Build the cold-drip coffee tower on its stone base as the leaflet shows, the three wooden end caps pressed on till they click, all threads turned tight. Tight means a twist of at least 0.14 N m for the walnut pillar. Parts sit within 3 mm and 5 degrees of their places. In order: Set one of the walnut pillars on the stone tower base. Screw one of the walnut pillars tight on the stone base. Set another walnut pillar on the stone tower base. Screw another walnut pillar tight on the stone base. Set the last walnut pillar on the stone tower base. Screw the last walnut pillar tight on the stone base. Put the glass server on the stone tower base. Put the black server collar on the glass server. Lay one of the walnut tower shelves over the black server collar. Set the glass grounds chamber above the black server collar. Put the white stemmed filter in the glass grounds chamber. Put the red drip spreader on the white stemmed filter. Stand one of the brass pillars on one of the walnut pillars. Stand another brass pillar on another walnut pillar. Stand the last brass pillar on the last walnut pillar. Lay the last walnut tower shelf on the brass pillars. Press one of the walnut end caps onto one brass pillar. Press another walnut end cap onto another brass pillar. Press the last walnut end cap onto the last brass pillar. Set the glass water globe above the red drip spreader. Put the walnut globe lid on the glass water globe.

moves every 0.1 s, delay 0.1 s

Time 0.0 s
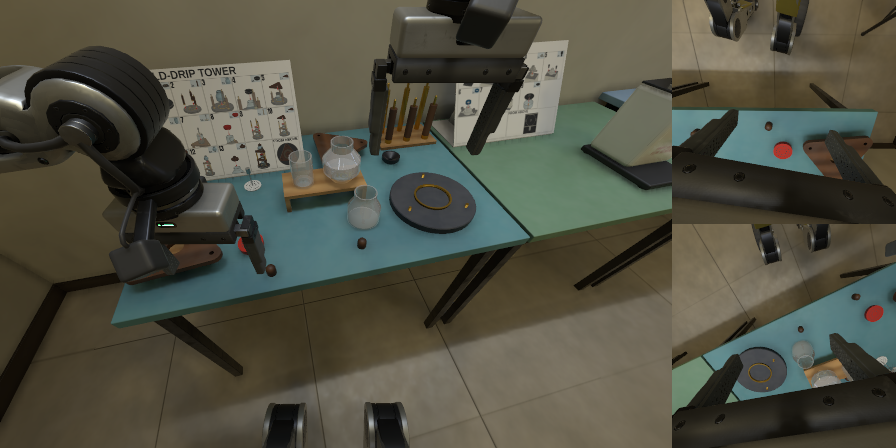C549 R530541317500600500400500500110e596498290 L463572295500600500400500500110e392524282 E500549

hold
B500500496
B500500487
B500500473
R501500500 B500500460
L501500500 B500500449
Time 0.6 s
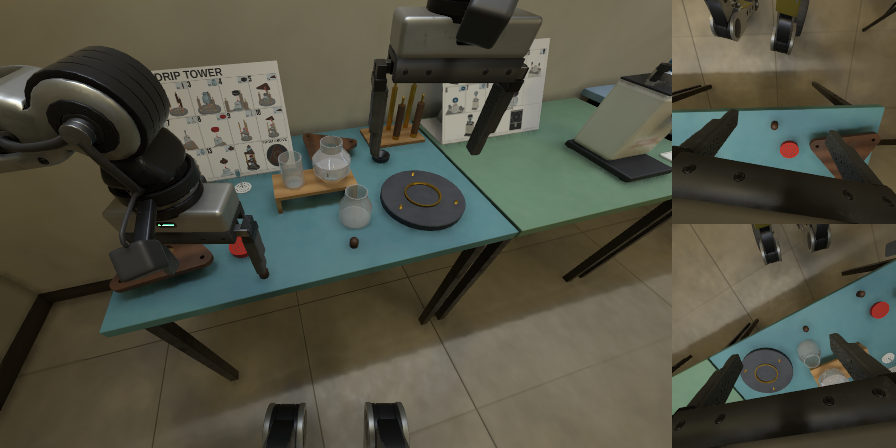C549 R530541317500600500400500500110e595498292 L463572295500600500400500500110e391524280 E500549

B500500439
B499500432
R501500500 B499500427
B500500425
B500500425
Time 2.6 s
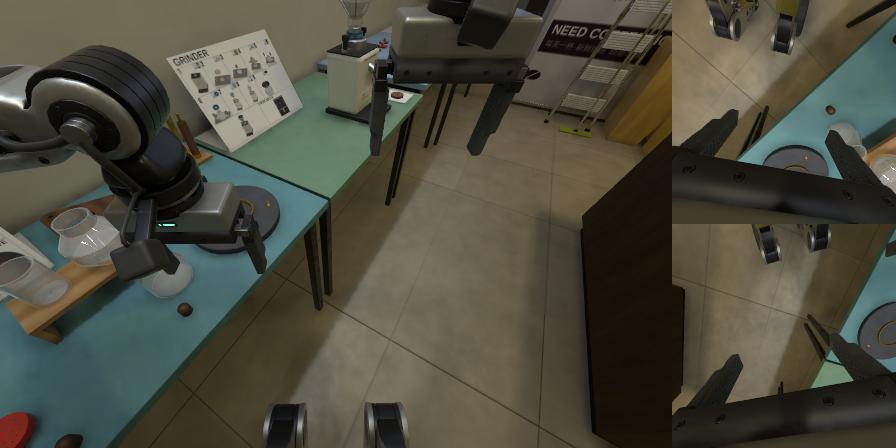C549 R530541317500600500400500500110e594498290 L463572295500600500400500500110e391524277 E500549

B540498430
B536498436
B531498445
L500500499 B524499457
B517499471
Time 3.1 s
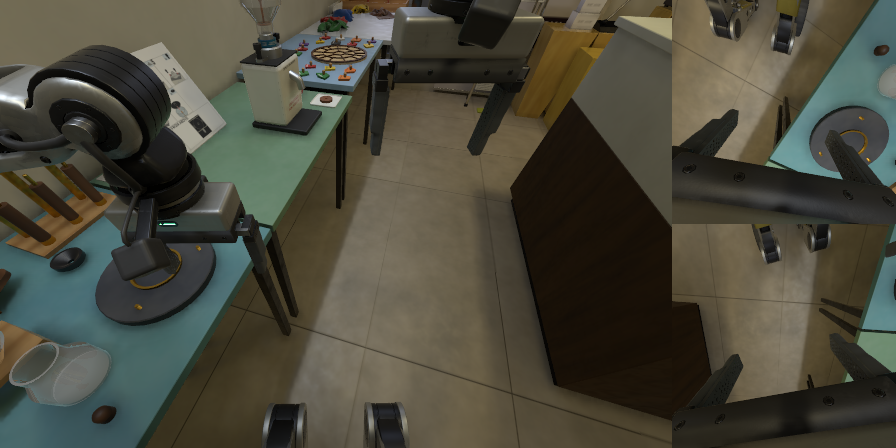C549 R530541317500600500400500500110e595498290 L463572295500600500400500500110e391524279 E500549

R499499499 B508500486
L499500499 B502500499
R498499499 B501500509
B504500518
B507500525
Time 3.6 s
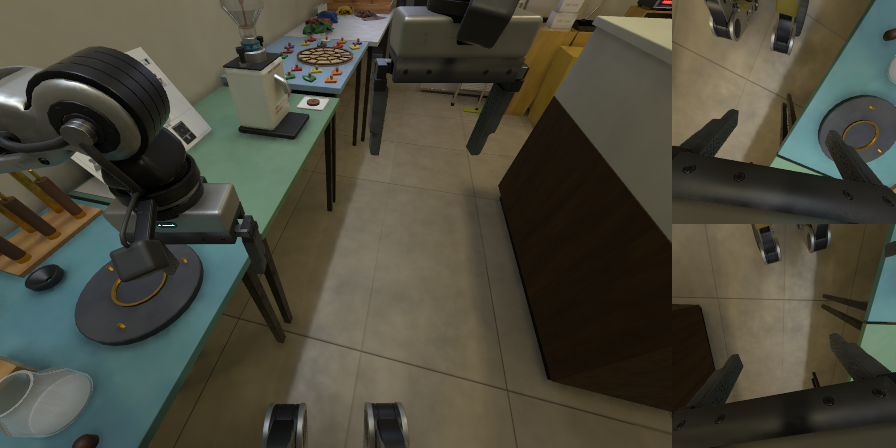C549 R530540317500600500400500500110e597498290 L463572295500600500400500500110e392525283 E500549

L499500500 B509500532
B510500540
B512501547
B513501554
R499500501 B515501559
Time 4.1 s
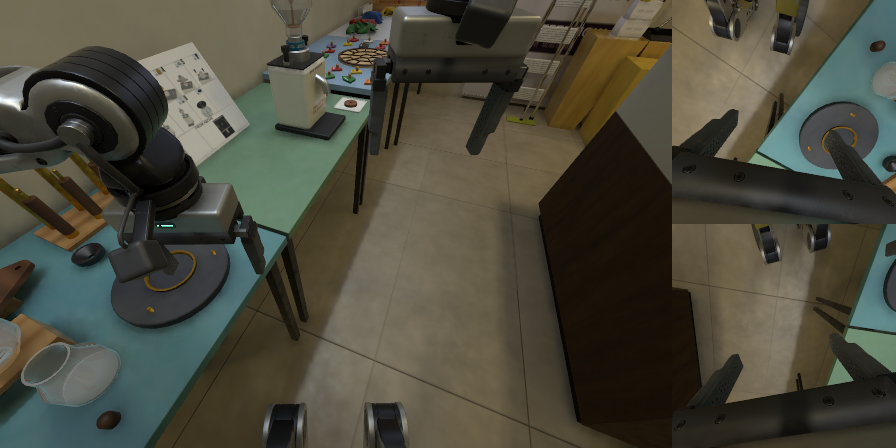C549 R530540317500600500400500500110e597498288 L462572295500600500400500500110e393525283 E500549

B516501565
B517501570
B518501574
B519501577
B519501580
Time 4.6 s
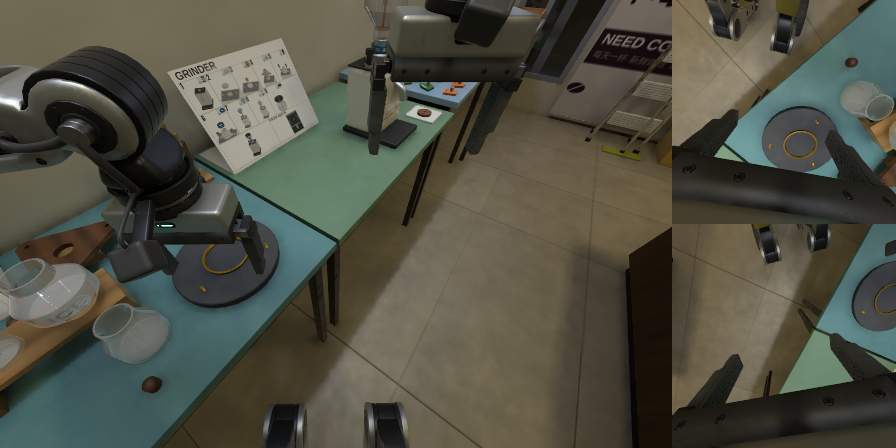C549 R530540317500600500400500500110e598498287 L462572295500600500400500500110e394525284 E500549

B520502582
R499500499 L499500499 B520502583
B521502583
B520501583
B520501582
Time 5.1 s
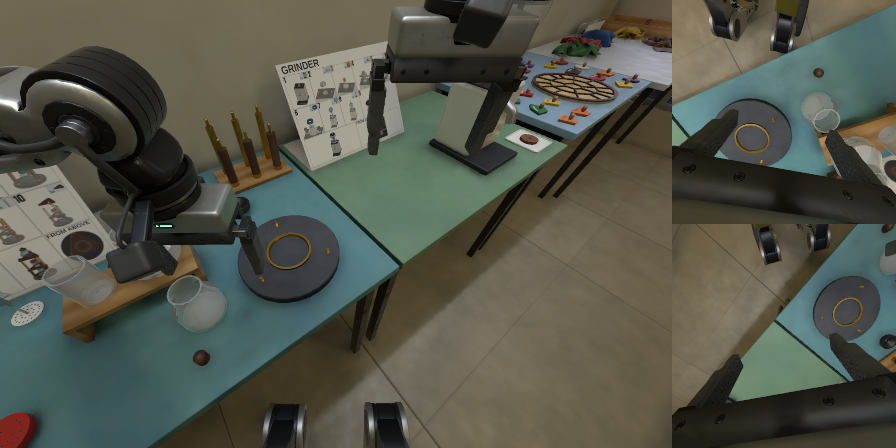C549 R530541317500600500400500500110e598498286 L462572295500600500400500500110e394525284 E500549

B519501580
B519502577
B518502573
R500500500 B517501569
B515501564
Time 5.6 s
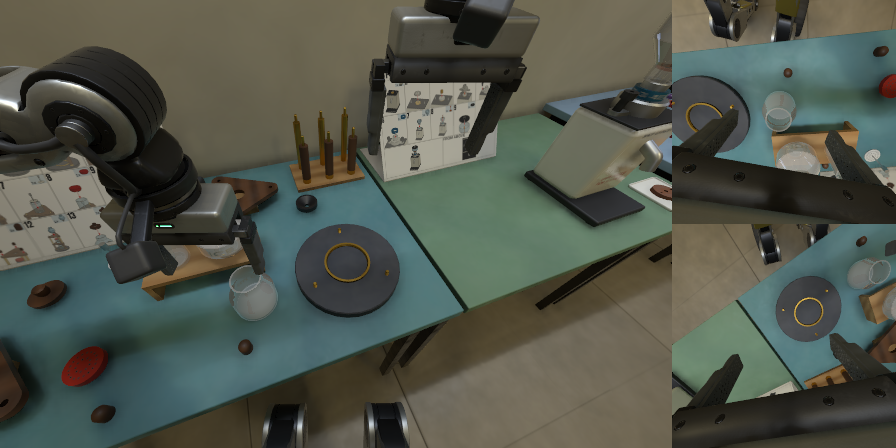C549 R530541317500600500400500500110e597498287 L462572295500600500400500500110e393525284 E500549

R501500500 L501500500 B514501558
B513500552
B511500546
B509500539
B508500531
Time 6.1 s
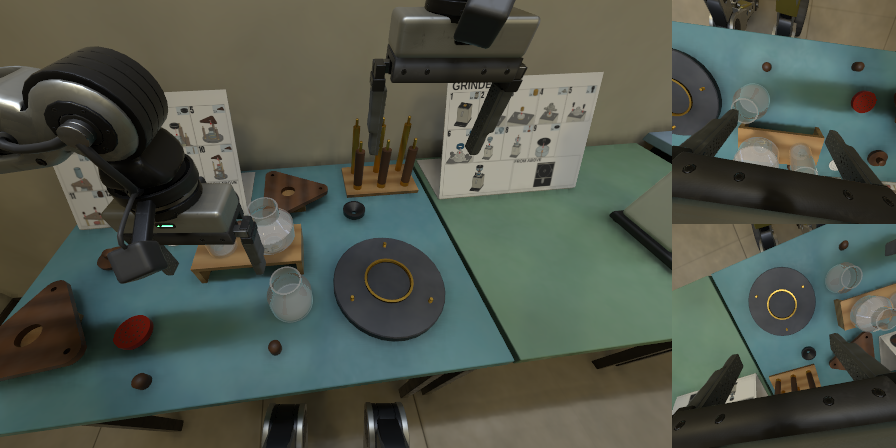C549 R530541317500600500400500500110e597498288 L462572295500600500400500500110e393525283 E500549

B506500523
R501500500 B504500516
R501500499 L501500500
hold
R501500500
